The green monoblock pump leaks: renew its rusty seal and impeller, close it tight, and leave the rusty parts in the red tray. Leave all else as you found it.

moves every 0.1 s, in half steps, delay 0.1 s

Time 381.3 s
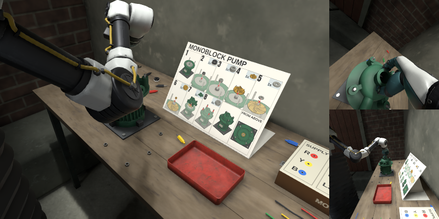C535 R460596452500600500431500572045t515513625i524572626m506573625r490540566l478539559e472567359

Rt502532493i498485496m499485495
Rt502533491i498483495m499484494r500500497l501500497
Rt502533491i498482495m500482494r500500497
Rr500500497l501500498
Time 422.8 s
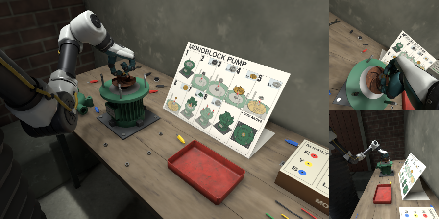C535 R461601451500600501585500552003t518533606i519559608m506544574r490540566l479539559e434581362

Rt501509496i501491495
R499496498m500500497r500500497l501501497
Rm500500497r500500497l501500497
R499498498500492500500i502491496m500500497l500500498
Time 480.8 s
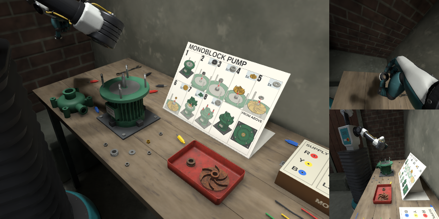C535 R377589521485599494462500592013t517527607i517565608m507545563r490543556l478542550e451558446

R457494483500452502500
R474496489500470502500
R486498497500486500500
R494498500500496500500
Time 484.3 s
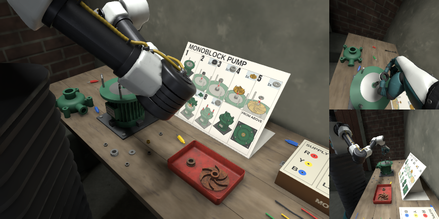C535 R460588452483598496475500597013t517527607i517565608m507545563r490543556l478542550e498563359

hold
hold
hold
hold
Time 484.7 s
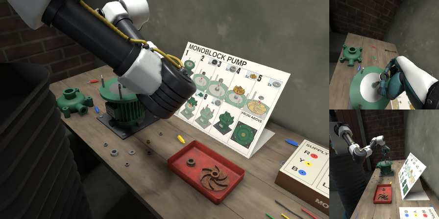C535 R460588453483598496475500597013t517527607i517565608m507545563r490543556l478542550e499563358

hold
hold
hold
hold
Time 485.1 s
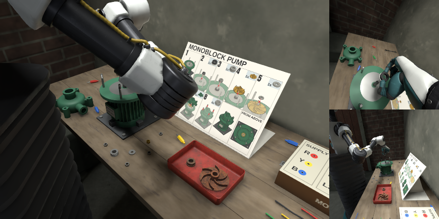C535 R460588452483598496475500597013t517527607i517565608m507545563r490543556l478542550e499562358

R498514500
R500530498500502500500
R500534498
R498528500
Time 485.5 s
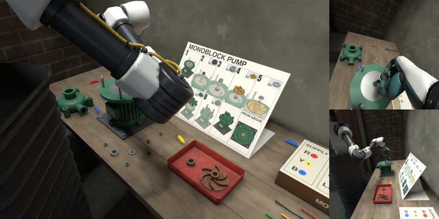C535 R461593452483598496475500597013t517527607i517565608m507545563r490543556l478542550e497564356

R498518500
hold
hold
hold
hold
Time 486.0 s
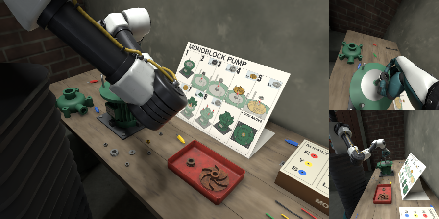C535 R461596452483598496475500597013t517527607i517565608m507545563r490543556l478542550e494567355

hold
R496496499
hold
hold
R498498501
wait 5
Rt502506498i502491496
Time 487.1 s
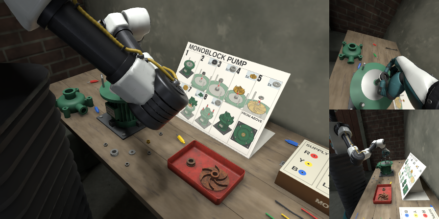C535 R461596452483598496475500597013t517527607i517565608m507545563r490543556l478542550e495567355

hold
R498506501500502500500
R498516501
R496522501
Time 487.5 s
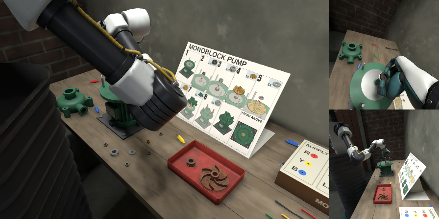C535 R461597452483598496476500597013t518526607i518565608m507545563r490543556l478542550e494567355

R496522501
R498522501
R498520500
R498512500
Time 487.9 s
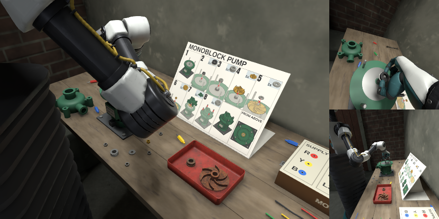C535 R461602452483598496476500597013t518526607i518565608m507545563r490543556l478542550e490571353

R498502501
hold
hold
R498516501
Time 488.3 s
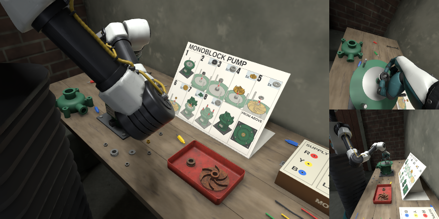C535 R461603452483598496476500597013t518526607i518565608m507545563r490543556l478542550e488572353

R498534501
R498544500
R498544500
R498532500
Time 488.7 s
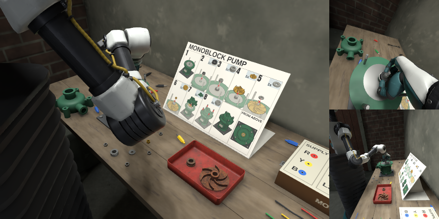C535 R461611452483598496476500597013t519526607i518565608m507545563r490543556l478542550e484576352

R498520500
hold
R498502501t499507497
hold
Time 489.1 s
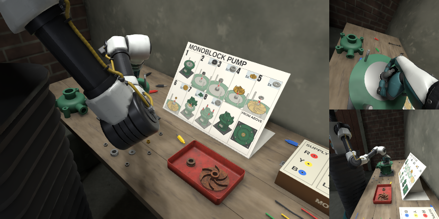C535 R461614452483598496476500597013t519526607i518565608m507545563r490543556l478542550e480578351

hold
R498498501
hold
hold
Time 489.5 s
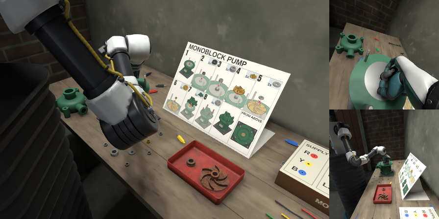C535 R461614452483598496476500597013t518526607i518565608m507545563r490543556l478542550e480578352

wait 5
Rt500505498i501494497
Rt500501499i500498499
Rt500499500i500501500
Rt500496501i500503500
Rt499494500i499506500m500500501
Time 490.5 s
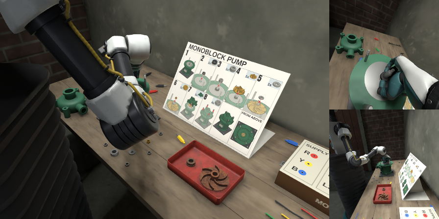C535 R461614452483598496476500597014t518526607i518565608m507545563r490543556l478542550e480578352

Rt499493501i499508500m500499505r500499502l500499501
Rt499497499i499505500m500498507r500498506l501498505
Rt499500499m500499507r500498504l500499504
R498492500m500500506r500498506l501499506
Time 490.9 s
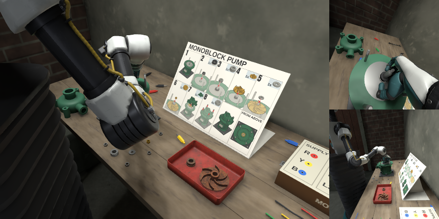C535 R461614452483598496476500597024t517519608i517573608m507544568r490542558l478540552e480578352

R498476500r500499505
R498458500l501499504
R498444501r500500502l500500502
R498436501t500499500i500501500r500500501
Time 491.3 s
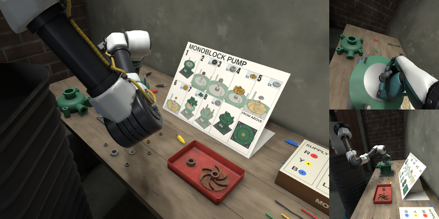C535 R461610452483598496476500597023t516520607i517573608m507544573r490540565l479539558e483576352

R496432501m500500501r500500501
R493436496498492500500
R484454482498472500500
R471474466500450500500
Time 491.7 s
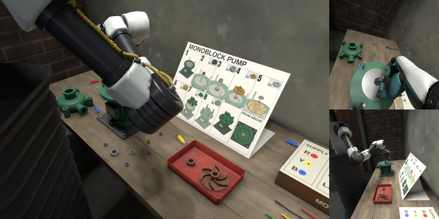C535 R460597451483599495474500597024t516519607i517574608m507544574r490540566l478539559e494567354

R462492447500438502500
R457506434500434502500
R454524421500436502500
R455538415500442502500
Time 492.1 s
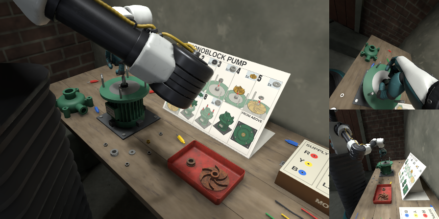C535 R454594440487599489438500578024t516519607i517574608m507544574r490540566l478539559e506552354

R462552414500450500500
R471562419500456500500
R480572421498462501500
R491576428498470500500
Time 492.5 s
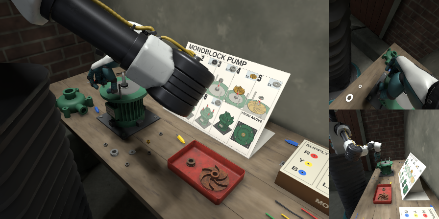C535 R447605422492599485413500550024t516519607i517574608m507544574r490540566l478539559e504555346

R503582437500476500500
R516588444500480500500
R530590456498486500500
R534582469498492500500
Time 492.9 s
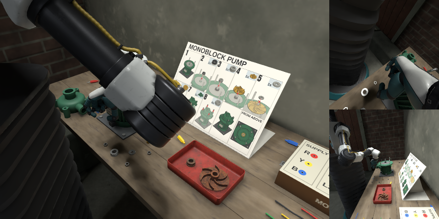C535 R448623408494599484405500532024t516519607i517574608m507544574r490540566l478539559e495562335

R532564481500494500500
R525540492
R513518497
R502504500
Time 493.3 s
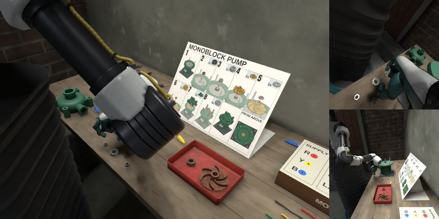C535 R455637403495598483404500528024t516519607i517574608m507544574r490540566l478539559e491564333

hold
hold
hold
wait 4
R495518497
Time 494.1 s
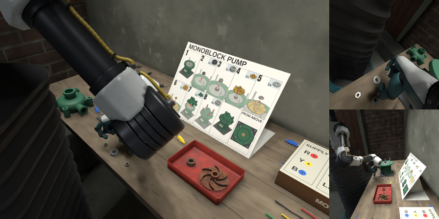C535 R456638402495598483404500528024t516519607i517574608m507544574r490540566l478539559e491564333

R494540492
R494550492
R495548495
R498540500500500498500
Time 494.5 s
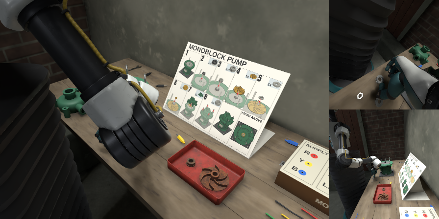C535 R455645401495598483404500528024t516519607i517574608m507544574r490540566l478539559e485570332

R498530501
hold
R498502501
hold
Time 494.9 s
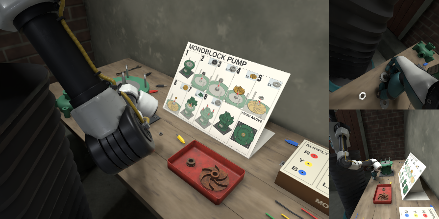C535 R455652401495598483404500528024t516519607i517574608m507544574r490540566l478539559e479574332

Rt500504500i500495500
hold
Ri500495500
Rt501503500i501495500
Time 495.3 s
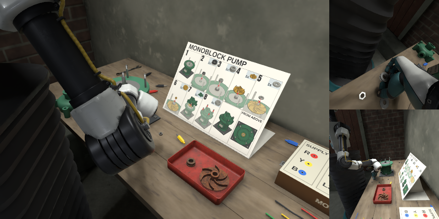C535 R455652401495599484404500528019t516523607i517570608m507544574r490540566l478539559e479574332

Rt501503500i501495500
Ri501495500
Rt500503500i500495500
Rt500499500i500499500
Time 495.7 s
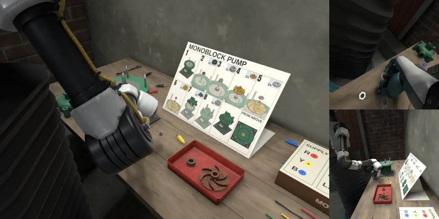C535 R455652401495599484404500528014t517525607i518564608m507544574r490540566l478539559e479574332

Rt500502498i500497498m500500499r500500499l500500499
Rt500506498i501495497m500500497r500500497l501500497
Rt500508497i501494496
Rt500506498m500500497r500500497l501501497
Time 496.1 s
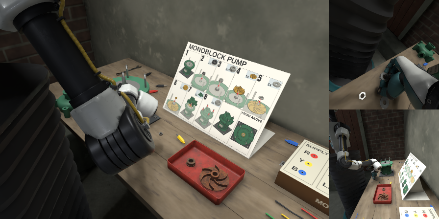C535 R455652401495599483404500528012t517527606i518564608m507544572r490540564l479539558e479574332

Rt500507497i501491496m500500497r500500497l501500498
Rm500500497l500500498
Rm500500497r500500497l500500498
R500496502
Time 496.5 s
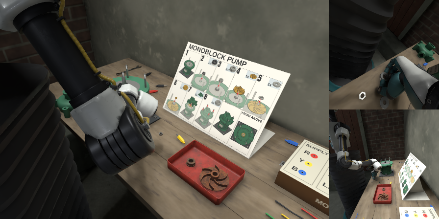C535 R455652401495599483404500528011t518528606i517565608m507544569r490540561l479540555e479574332

R500486502i502490496m500500497r500501497l500501498
R498468501
R490442506m500500497r500501498l500501498
R481420512
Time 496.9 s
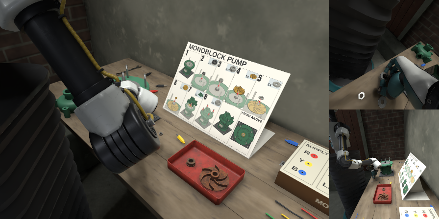C535 R455647401496599484404500528011t518528606i518565608m507544565r490541558l479541552e481572332

R476404523
R473396533498502500500m500501498r499501499l500501499
R477396544498506501500
R483400553500512502500
